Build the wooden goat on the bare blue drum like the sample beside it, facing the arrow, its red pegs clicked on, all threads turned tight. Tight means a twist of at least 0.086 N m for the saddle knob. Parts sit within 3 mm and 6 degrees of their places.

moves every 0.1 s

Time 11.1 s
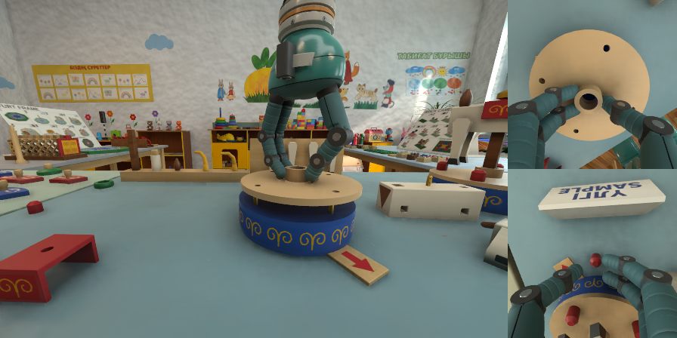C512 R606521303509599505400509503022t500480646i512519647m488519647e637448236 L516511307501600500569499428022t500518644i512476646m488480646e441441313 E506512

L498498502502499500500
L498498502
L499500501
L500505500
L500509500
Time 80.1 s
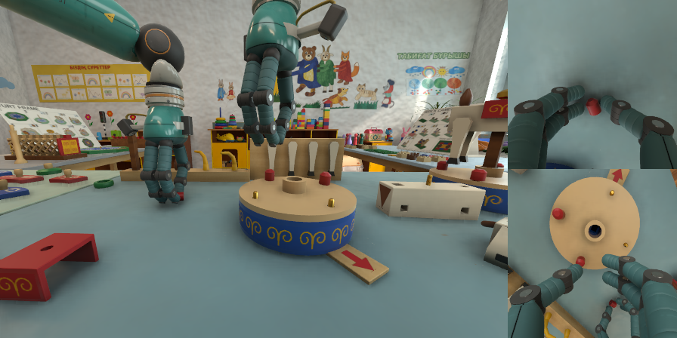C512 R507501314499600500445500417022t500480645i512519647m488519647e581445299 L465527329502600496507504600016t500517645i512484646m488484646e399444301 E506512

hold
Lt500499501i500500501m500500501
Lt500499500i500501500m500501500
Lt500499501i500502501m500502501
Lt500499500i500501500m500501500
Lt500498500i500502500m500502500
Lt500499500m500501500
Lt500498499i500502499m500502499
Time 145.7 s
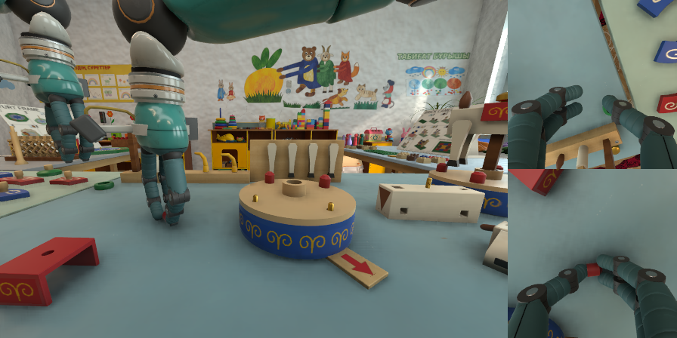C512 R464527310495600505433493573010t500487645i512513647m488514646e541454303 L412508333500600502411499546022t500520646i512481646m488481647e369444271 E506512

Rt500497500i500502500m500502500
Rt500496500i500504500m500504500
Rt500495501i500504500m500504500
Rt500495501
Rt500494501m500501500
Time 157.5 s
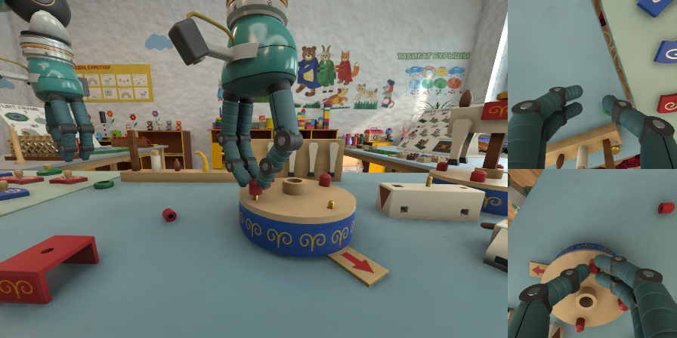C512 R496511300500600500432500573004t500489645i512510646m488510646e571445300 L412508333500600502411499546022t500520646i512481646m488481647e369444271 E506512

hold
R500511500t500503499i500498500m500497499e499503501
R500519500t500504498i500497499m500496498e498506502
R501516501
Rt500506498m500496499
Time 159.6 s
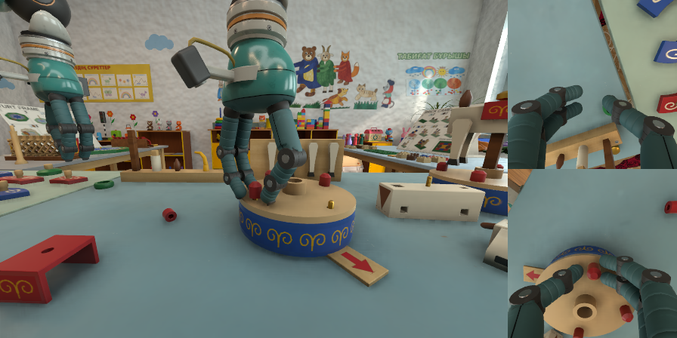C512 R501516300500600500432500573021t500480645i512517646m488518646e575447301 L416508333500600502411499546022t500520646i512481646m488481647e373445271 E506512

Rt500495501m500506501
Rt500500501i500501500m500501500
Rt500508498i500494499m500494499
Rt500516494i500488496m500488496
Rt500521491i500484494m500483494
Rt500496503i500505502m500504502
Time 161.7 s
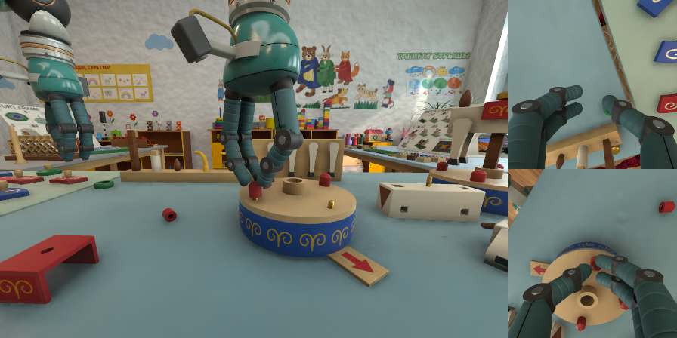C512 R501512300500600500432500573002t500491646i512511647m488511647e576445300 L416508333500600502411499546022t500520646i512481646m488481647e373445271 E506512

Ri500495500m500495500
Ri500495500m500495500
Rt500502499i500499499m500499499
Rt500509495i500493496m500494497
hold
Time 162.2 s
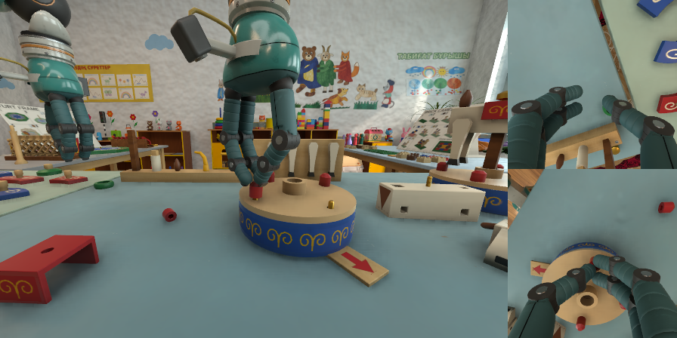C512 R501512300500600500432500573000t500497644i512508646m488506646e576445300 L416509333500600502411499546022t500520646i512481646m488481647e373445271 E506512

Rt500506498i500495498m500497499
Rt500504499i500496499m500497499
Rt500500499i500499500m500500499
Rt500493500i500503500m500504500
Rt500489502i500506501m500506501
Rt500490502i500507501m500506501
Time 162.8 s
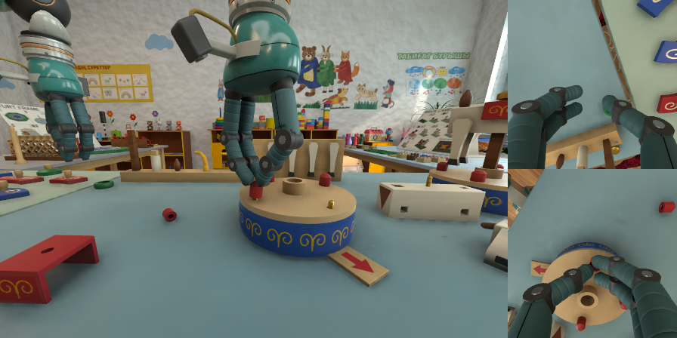C512 R501512300500600500432500573001t500491645i512508645m488510646e576445300 L416508333500600501411499546022t500520646i512481646m488481647e373445271 E506512

Ri500507502m500504501
hold
Ri500501500
Rt500499500
hold
Rt500505500i500496500m500496500
Ri500496500m500495500
Rt500505500i500496500
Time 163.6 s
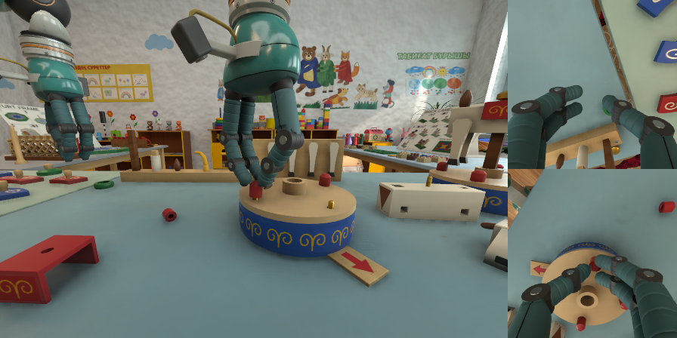C512 R501512300500600500432500573002t500490646i512510646m488509647e576445300 L416508333500600502411499546022t500520646i512481646m488481647e373445271 E506512

Rt500505500i500495500m500495500
Rt500504500i500495500m500495500
Rt500503499i500498499m500497499
Rt500514492i500490494m500489494
Rt500524484i500481489m500481489
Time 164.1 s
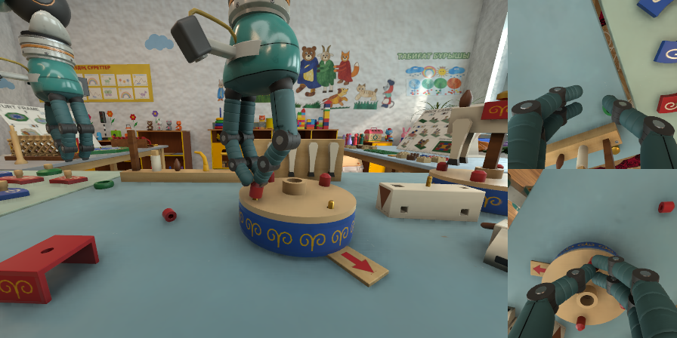C512 R501512300500600500432500573000t500496644i512507646m488506646e576445300 L416508333500600501411499546022t500520646i512481646m488481647e373445271 E506512

Rt500520487i500483491m500483491
Ri500484492
R499500501t500509494i500493496m500492495
Rt500499500i500499500m500500499
R499499500t500491503i500505502m500506502
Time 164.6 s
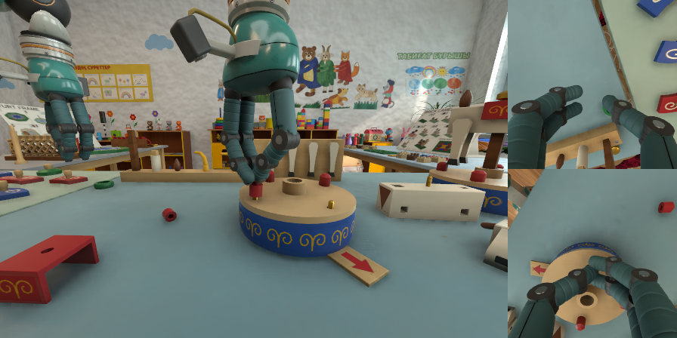C512 R501512300500600500432500573000t500498642i512504644m488504644e576445300 L416509333500600501411499546022t500520646i512481646m488481647e373445271 E506512

Rt500491503i500505502m500506502
Rt500493503
Ri500503501
Rm500503502
hold
R500502500m500502501
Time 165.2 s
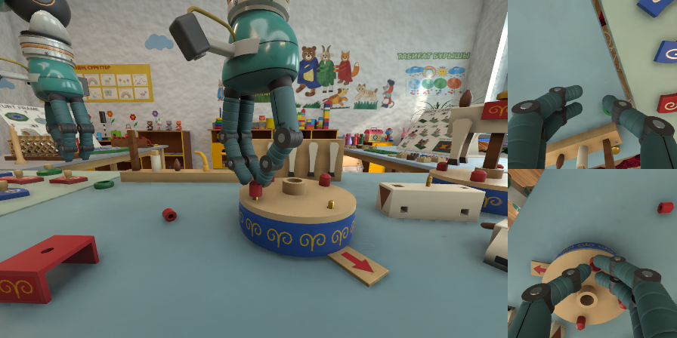C512 R501511300500600500432500573003t500490645i512509646m488510647e576444300 L416508333500600502411499546022t500520646i512481646m488481647e373445271 E506512

R500512500
R500521500
R500516499m500499500
R500510497
Ri500498500
R500503500m500497499
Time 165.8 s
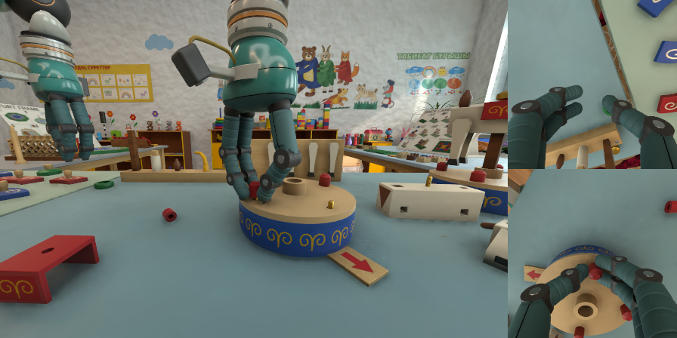C512 R496515300500600500432500573006t500488646i512511647m488512647e571446301 L412508333500600502411499546022t500520646i512481646m488481647e369444271 E506512

Rt500502499i500497500m500496499
hold
Rt500503499i500497499m500496499
Ri500497499m500496499
Rt500499499i500502499m500501499
Rt500493499i500507499m500506499
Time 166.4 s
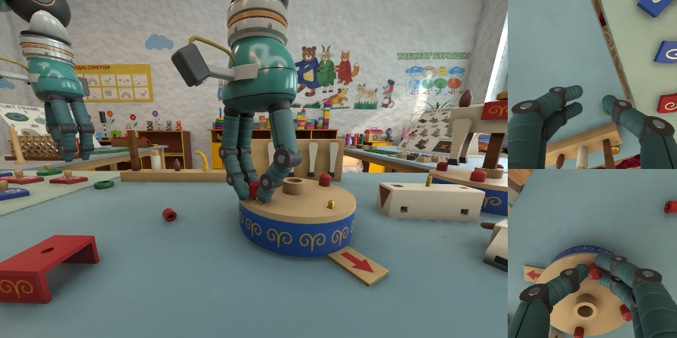C512 R501516300500600500432500573006t500488645i512511646m488511647e575447301 L416509333500600502411499546022t500520646i512481646m488481647e373445271 E506512

Rt500492499i500509499m500507499
Rt500491500i500509500m500508500
Rt500493501i500507501m500507501
Rt500495501i500506501m500506501
Rt500501500i500500501m500500501
Rt500509498i500494499m500493499
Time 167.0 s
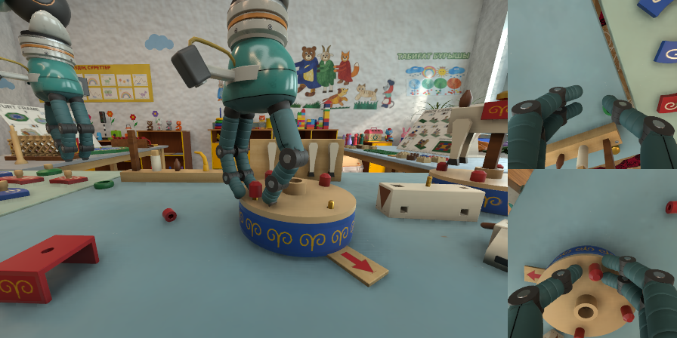C512 R496516300500600500432500573022t500480644i512519646m488518646e571447301 L412508333500600502411499546022t500520646i512481646m488481647e369444271 E506512

Rt500517494i500487496m500487496
Rt500519492i500485495m500484495
Rt500493503i500504502m500506502
R500499500t500489504i500508503m500509503
R499498501t500488504i500509503m500510503
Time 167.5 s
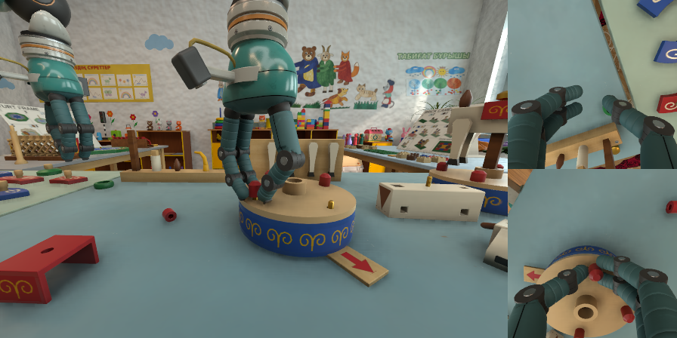C512 R501517300500600500432500573012t500485644i512514645m488514645e575448301 L416508333500600502411499546022t500520646i512481646m488481647e373445271 E506512

R499498501i500508502m500509502
R500498500i500503501
R500496500t500501500i500499500
R500494500t500503500m500498500
R500493500m500496500
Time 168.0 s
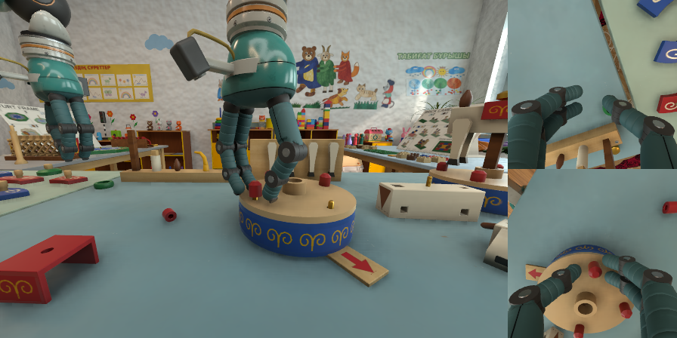C512 R501515300500600500432500573024t500479646i512519647m488522647e575447301 L416508333500600502411499546022t500520646i512481646m488481647e373445271 E506512

R500494500
R500496501
hold
hold
hold
R501501499
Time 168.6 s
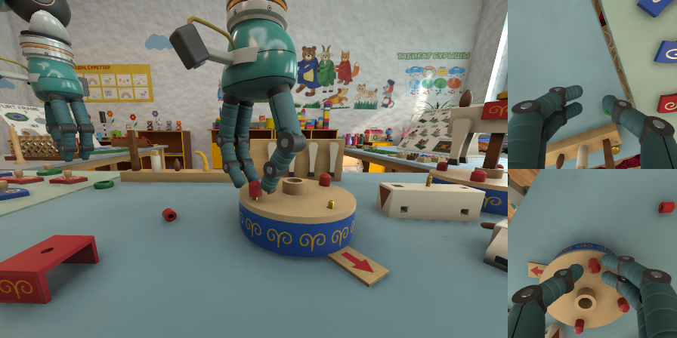C512 R501513301500600500432500573020t500481646i512518647m488518647e576446300 L416508333500600502411499546022t500520646i512481646m488481647e373445271 E506512

Rt500505500i500495500m500494500
Rt500506500i500494500
Rt500506500m500493500
Rt500505499i500494499m500495499
Ri500497499
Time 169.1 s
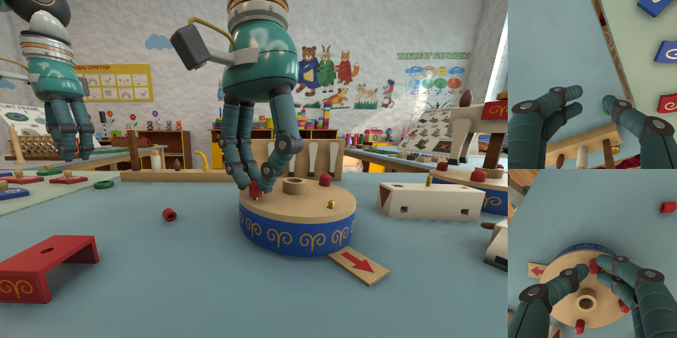C512 R501513300500600500432500573007t500488646i512512647m488512647e576446300 L416508333500600501411499546022t500520646i512481646m488481647e373445271 E506512

hold
Rt500503499i500498499m500497499
hold
Rm500497499
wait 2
R500500499t500504498i500497499m500495498
R500501499
R500509499
R500517499
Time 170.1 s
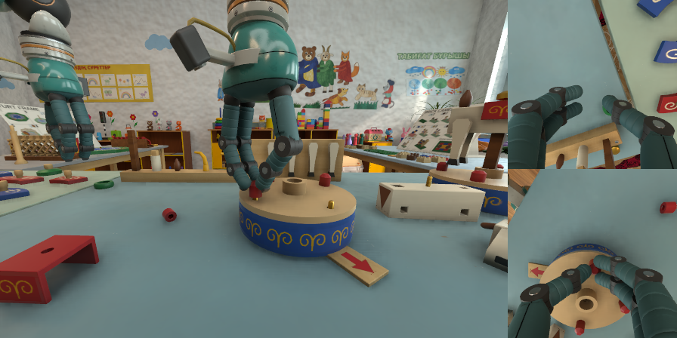C512 R496513300500600500432500573002t500490644i512509645m488509646e571445300 L412508333500600502411499546022t500520646i512481646m488481647e369444271 E506512

R500516500
Rt500505499i500498500
R500505500t500507498i500496499m500495499
R500502500t500508498e500496499
Rt500508497i500494498m500493498e500496499
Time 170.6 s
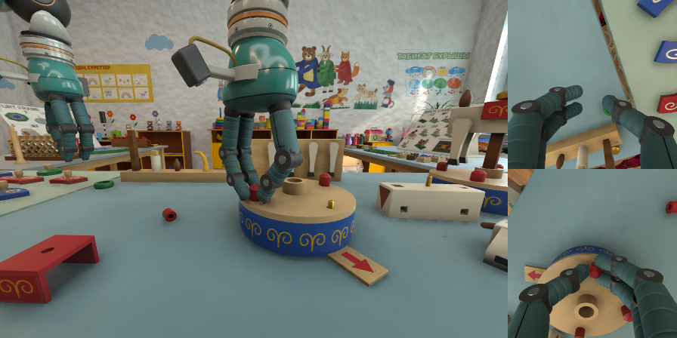C512 R501516300500600500432500573005t500488645i512510646m488510646e575447301 L416509333500600501411499546022t500520646i512481646m488481647e373445271 E506512

Rt500509497
Rt500510496i500493498m500492497
Rt500511496
Rt500508497i500494498m500493498
Rt500503499i500498499m500498499
Rt500499500i500501500m500501500
Rt500498500i500502500m500502500
Rt500496500i500504500m500504500
Rt500495500i500505500m500505500
Rt500493500i500507500m500508500
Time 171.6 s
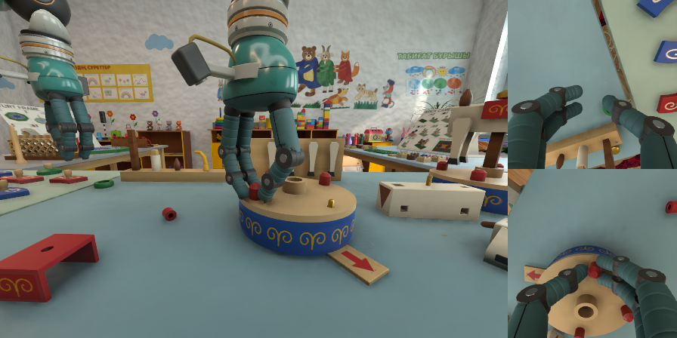C512 R501516300500600500432500573009t500486645i512513646m488513646e575446301 L416508333500600502411499546022t500520646i512481646m488481647e373445271 E506512

Rt500492501i500507501m500508501
Rt500493501i500507501m500507501
Rt500494501i500506501m500506501
hold
R500501500t500501500i500500501m500501500
Rt500509498i500494499m500494499
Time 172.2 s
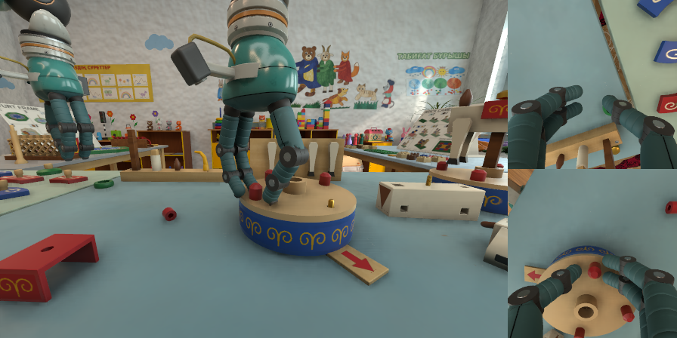C512 R501516300500600500432500573024t500479645i512520646m488520646e575446301 L416508333500600502411499546022t500520646i512481646m488481647e373445271 E506512

R501500500t500517494i500487496m500487496
R501499500t500520491i500483494m500483494
R500495500t500494502i500503501m500503501
R499492501t500490504i500507503m500507503
R499493501t500488505i500508503m500509503
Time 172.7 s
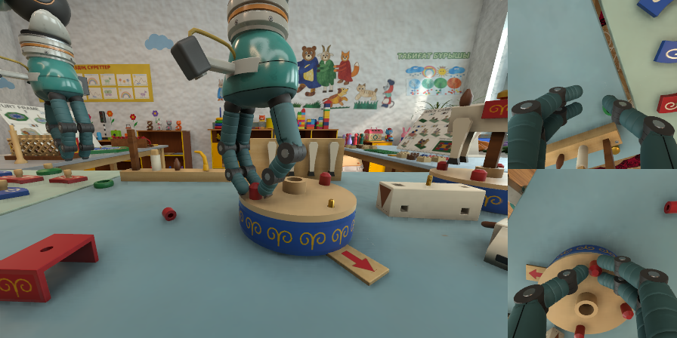C512 R501514300500600500432500573013t500484644i512515646m488515645e576445300 L416508333500600501411499546022t500520646i512481646m488481647e373445271 E506512

R500497500t500494502m500505501
Rt500499500i500501500m500501500
Rt500502499
hold
Rm500499500
R500499501t500504500i500495500m500496500
Rt500505500i500494500m500495500
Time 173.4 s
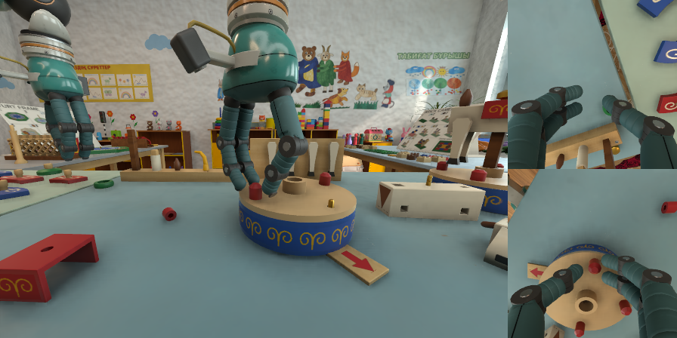C512 R501513300500600500432500573020t500481645i512518647m488518647e576445300 L416508333500600502411499546022t500520646i512481646m488481647e373445271 E506512

Rt500505500m500495500
Rt500505500i500494500m500495500
Rt500505500m500495500
Rt500504499i500496499m500497499
Rt500512495i500490496m500490496
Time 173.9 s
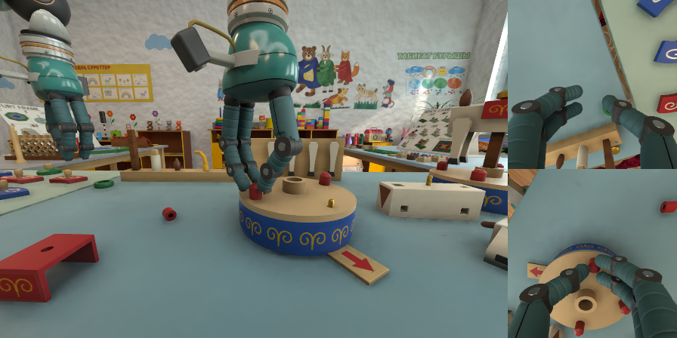C512 R501513300500600500432500573005t500488645i512511647m488511647e576445300 L416508333500600501411499546022t500520646i512481646m488481647e373445271 E506512

Rt500509496i500492497m500493497
R500501500t500503499i500496499m500498500
R500507500m500499500
R500512500
R500512500
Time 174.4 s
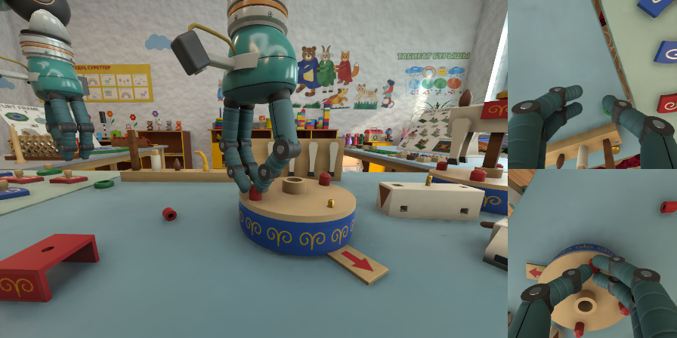C512 R501514301499600500432499573000t500491644i512508646m488507645e576446300 L416508333500600502411499546022t500520646i512481646m488481647e373445271 E506512

hold
R501510499
R501509499i500498500
Rt500501500i500499500
Rt500499500i500501500m500501500
Rt500497500i500502500m500502500
Rt500496500i500504500m500504500
Rt500495501i500505501m500505501
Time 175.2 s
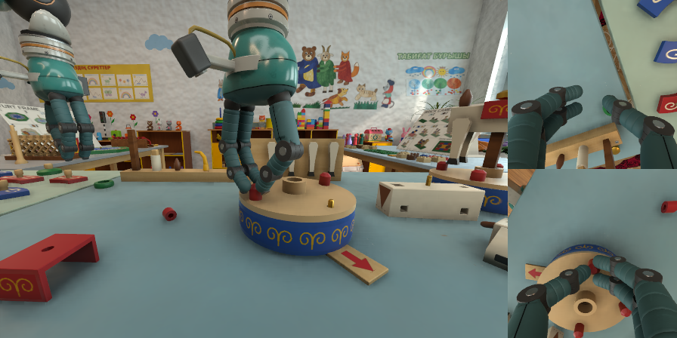C512 R501514301499600500432499573003t500489643i512510645m488508643e576446300 L416508333500600502411499546022t500520646i512481646m488481647e373445271 E506512

R500507499t500491502i500510501m500510502
Rt500491502i500510501m500512503
R500502500t500493502m500510503
Rt500498501i500503501m500504502
Rm500501500
R500500500t500505498i500495499m500496499
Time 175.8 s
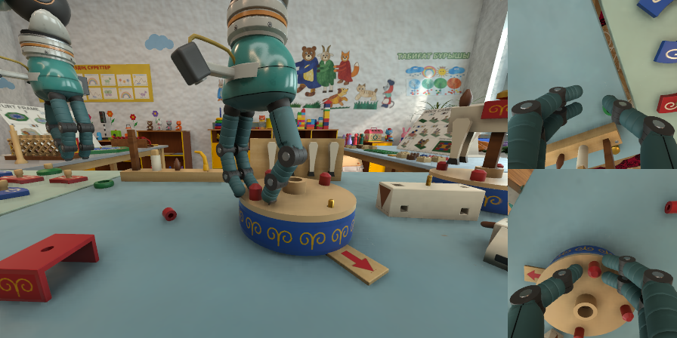C512 R501516300500600500432500573021t500480645i512519647m488519646e575447301 L416508333500600502411499546022t500520646i512481646m488481647e373445271 E506512

Rt500510497i500491498m500492498
R500499500t500500501i500499500m500500501
R500497500t500497502m500502501
R500493500m500504501
R500490500
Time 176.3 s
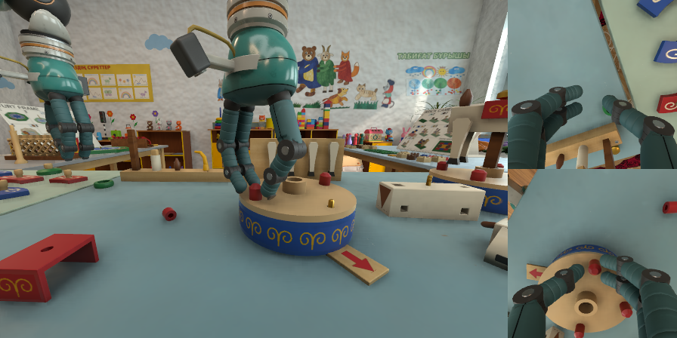C512 R501514300500600500432500573018t500482646i512517646m488517647e575446300 L416508333500600502411499546022t500520646i512481646m488481647e373445271 E506512

R500488500t500499500
R500488500i500501500
R500492500
hold
hold
hold
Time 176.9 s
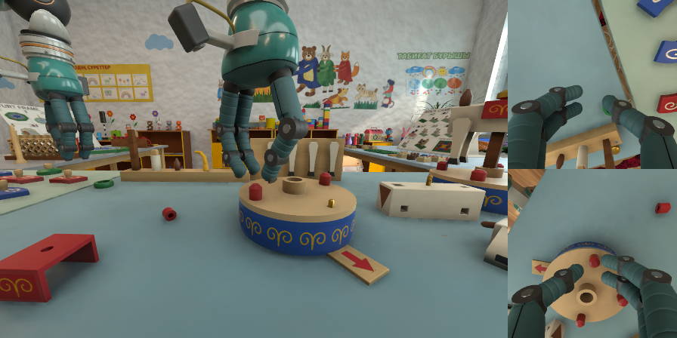C512 R501510300500600500432500573020t500481646i512518646m488518647e576444300 L416508333500600501411499546022t500520646i512481646m488481647e373445271 E506512

R500499500 L508501497500510500500
R502496501500498500500t500498500i500501500m500502500 L517502493500522500500
R511488506501490500500 L524502491499531500500
R522481512502481501500t500499500 L529503490499536499500
R535484518502472501500i500501500 L531504488499538499500
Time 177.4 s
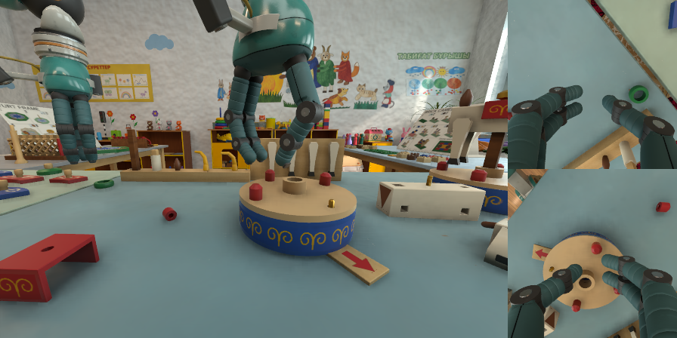C512 R506505303499600501421498562023t500479646i512519646m488520647e581442298 L426509330501600500439500580022t500520646i512481646m488481647e375445274 E506512

R544492522502465501500e543505485 L531503488500539499500e509495512
R546501523503463501500 L531503488499540500500
R541508521503466501500 L531503489499540500500
R527516514501477500500 L530504489499539499500
R512519508501488500500 L530503488499539499500
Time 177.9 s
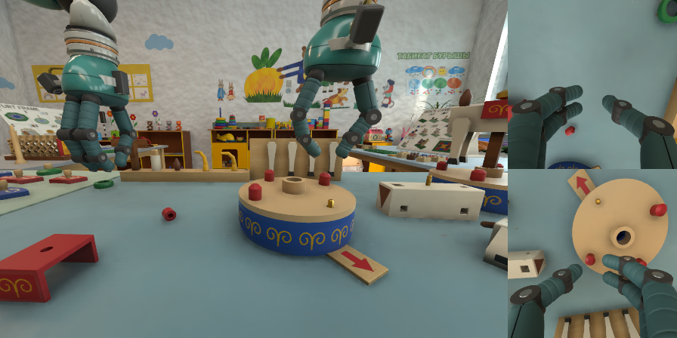C512 R527506314495600504400495507023t500479646i512519647m488520647e602449290 L444511323500600499511501599022t500520646i512481646m488481647e381443283 E506512

R504513503501495500500 L530504488499539499500e516495518
L530505489499539499500e519495519
R500501500 L530505489500539500500e521497520
L530506489500539500500e521499520
L529507489499537500500e522500520
